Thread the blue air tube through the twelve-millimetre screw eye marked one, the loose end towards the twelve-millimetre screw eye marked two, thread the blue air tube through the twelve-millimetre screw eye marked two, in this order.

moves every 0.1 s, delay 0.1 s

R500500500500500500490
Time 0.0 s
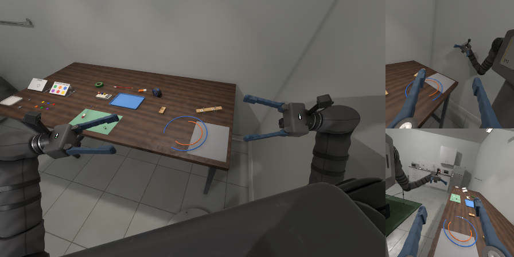C551 R539575323401507514511462592124e601630255 L434584315596507528528499404124e385626228

R497500502
R492501505500500500480
R483502511
R474503518500500500484
R464505527501500498500
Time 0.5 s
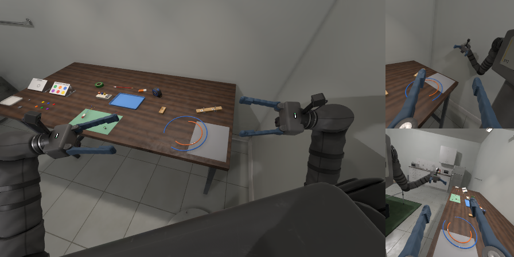C551 R539578328401507513510462592092e605632260 L439586316595507529529499404124e390627228

R454507535501501496487e487501538
R448510542501502493500e487497546
R444513546501503489487e488492553
R445517549502504484500e494483559
R446520550502505478487e497474565
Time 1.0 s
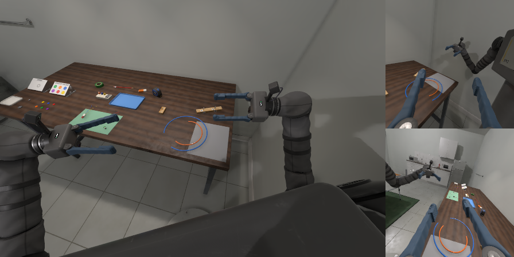C551 R512581344403518515507460591067e595628279 L434584315596507528528499404124e385626228

R450524551503506473500e498464571
R454527552503507468486e495455575
R459531552504507465500e490448575
R464534551504508463485e482443573
R469537549505508462500e479436568
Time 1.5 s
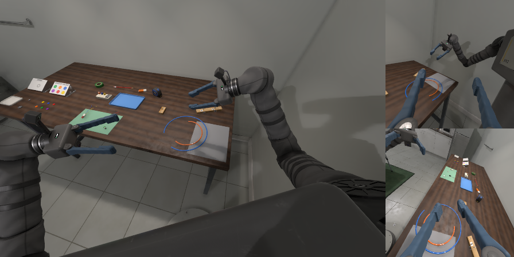C551 R496594367422558523493456589028e596611312 L439586316595507529529499404124e390627228

R473540548505509461500e475429564
R477544547505508462500e470427556
R480549546504507465500e462432547
R484554543500505469500e455440538
R487560540496504472500e448447530
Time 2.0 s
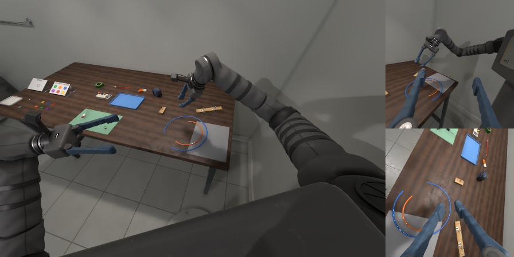C551 R480613385465588532479459589027e577581333 L434584315596507528528499404124e385626228

R490563535490502476500e441457522
R493563529485501480500
R495558523482500484500
R497552516482500487500
R497542510484500490500
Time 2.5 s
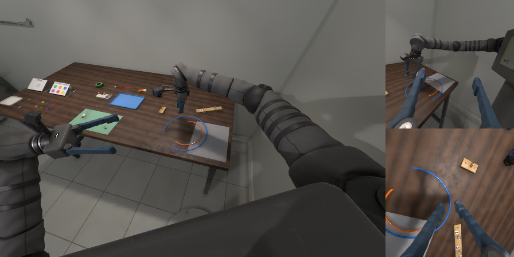C551 R477639397493599512471487595027e548570339 L434584315596507528528499404124e384626228

R498531505488500493500
R499520501492500496500
hold
hold
R500501500
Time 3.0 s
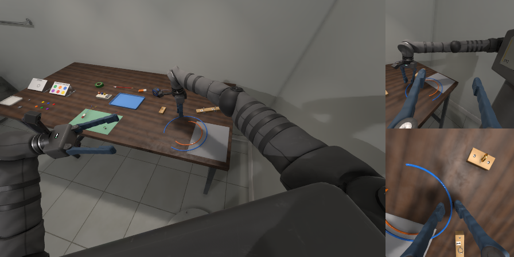C551 R477647398500600500470500596027e531570336 L434584315596507528528499404124e385626228

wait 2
R500501500500500500495
R499503501
R499505501
R498506502
R499506502500499500500
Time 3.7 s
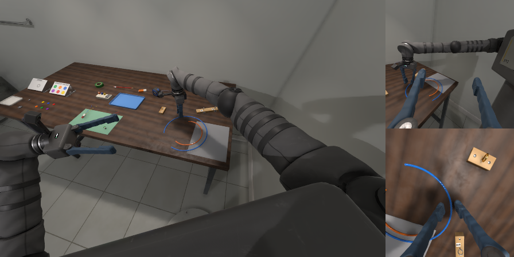C551 R476649399500600500470500596027e530571336 L434584315596507528528499404124e385626228

R499506501
R499507501
R499507501
R499507501
R499506501
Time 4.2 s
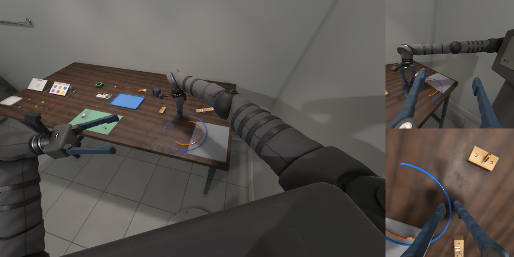C551 R476652399500600500470500595022e526572334 L434584315596507528528499404124e385626228

R499506501
R500506500
R500507500
R500507500
R500507500
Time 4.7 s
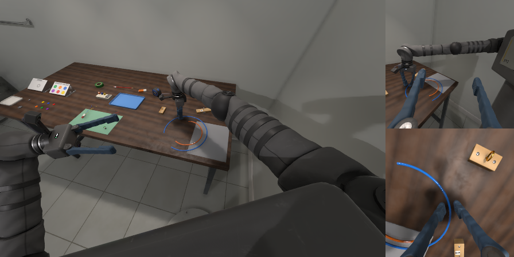C551 R480656400500600500469500595022e529575335 L439586316595507529529499404124e390627228

R500500500
hold
hold
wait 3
R500502500500500500478
R500504500
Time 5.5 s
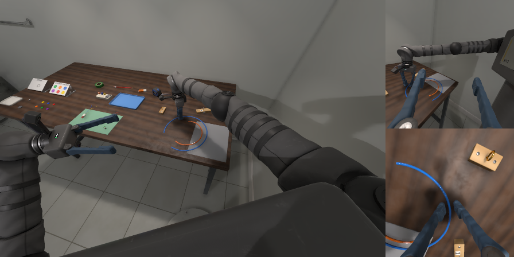C551 R476654400500600500470500595022e525573333 L434584315596507528528499404124e385626228

hold
R500505500
hold
hold
hold
R499496496500501500500
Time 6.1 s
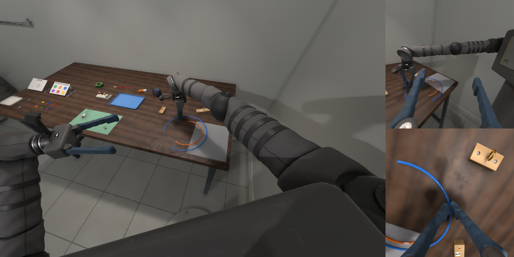C551 R480656401500600500469500595003e528575335 L439586316595507529529499404124e390627228

R499488490500502500500
R498471481501504500500
R499457472501507500500
R499444464501509501500
R500437458501510501500
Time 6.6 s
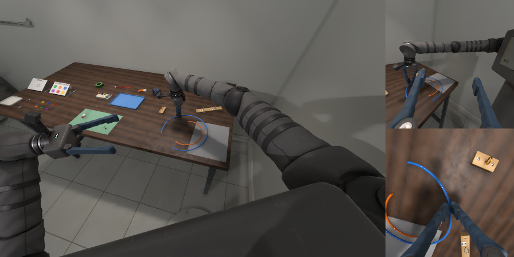C551 R475642391500600503476497597003e541569338 L434584315596507528528499404124e385626228

R502432456502512501500e540472508
R504430456503513501500e534471506
R507429459504514501500e530469504
R510428460506514502500e527466502
R514427463508515502500e527464501
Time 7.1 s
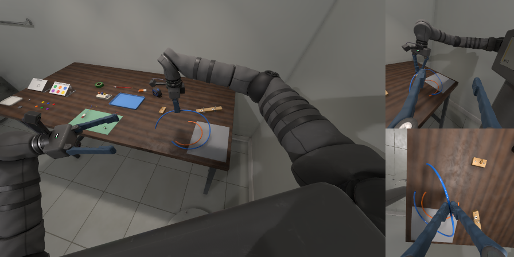C551 R477612373498599510495490599003e557557341 L434584315596507528528499404124e385626228

R519427467510517503500
R526428473512518503500
R534431479513520503500
R544436488512520503500e538452488
R553442496510521502500e543455484
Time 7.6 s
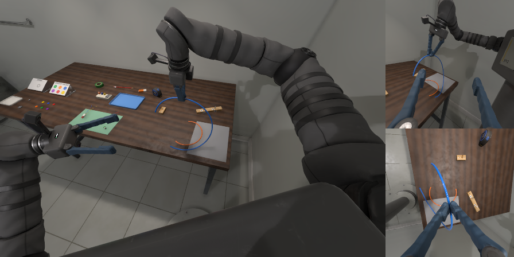C551 R489582362498596529522472593003e571540339 L434584315596507528528499404124e385626228

R563453506507520501500e548465481
R569465513505520500500
R570485516503520501500e551486477
R565504514502520501500e548498478
R547527507500521504500
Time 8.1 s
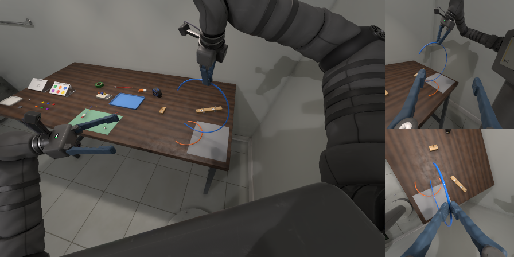C551 R517570367506593536549466580003e593530330 L434584315596507528528499404124e385626228

R525544500499522507500
R499557494497523510500
R480564491496523513500
R467566494495523514500
R462566498496522514500
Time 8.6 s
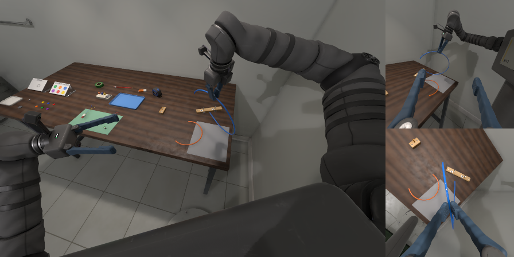C551 R522595366503595530577478561003e601549333 L439586316595507529529499404124e390627228

R462563503497521512500e477544510
R465560506499520510500e476535508
R468555509500519507500e476525507
R471551512501518506500e475517507
R475546513501517504500e474509508
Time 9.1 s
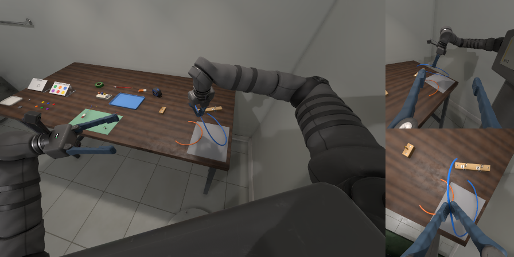C551 R503619368499596527594491534003e585562335 L434584315596507528528499404124e385626228

R478543514502515503500e474508507
R481539514501514502500e473506507
R482536514500513501500e473508506
R484532513499512500500e473510504
R486530512497511500500
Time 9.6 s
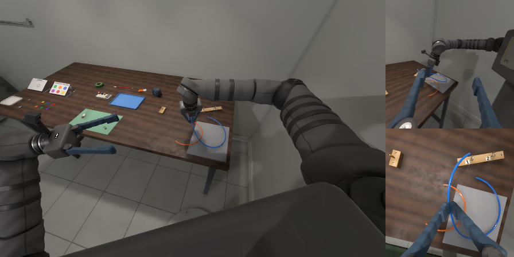C551 R494636373503596527599493513003e573565338 L434584315596507528528499404124e384626228

R488527511496510500500
R489524510495509500500
R491518508496507500500
R494513506497505500500
hold
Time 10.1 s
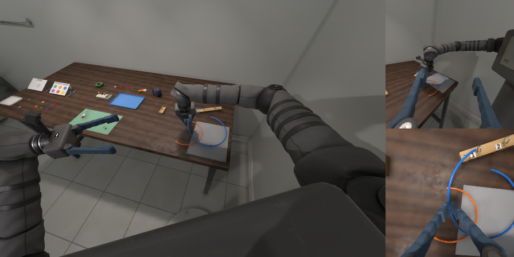C551 R489646377507598520600493501002e564571339 L434584315596507528528499404124e385626228

hold
hold
hold
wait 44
R502500501498500500500
R504500503497500500500
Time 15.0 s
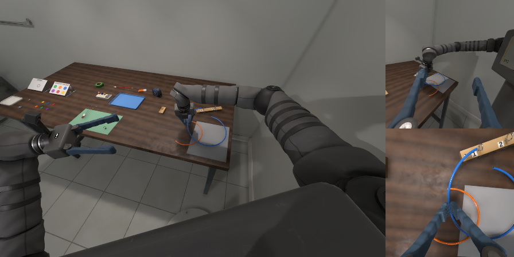C551 R489646378507598519600493500002e563571339 L434584315596507528528499404124e385626228

R506500504496500500500
R507500504496500500500
hold
hold
hold
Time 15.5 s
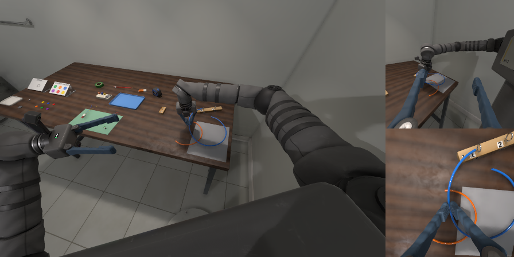C551 R492646379507599514600493500002e564571339 L434584315596507528528499404124e385626228

hold
R501500500
R503500501
R505500503500502500500
R506500506500503500500
R507501509500506500500
R507502511499509500500
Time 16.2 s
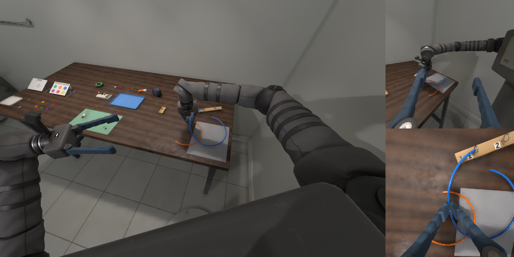C551 R493646381507599514600493497002e565571339 L434584315596507528528499404124e385626228

R508504514499511500500
R508505516500512500500
R509506518501513500500
R509507518502513500500
R510506518502513499500
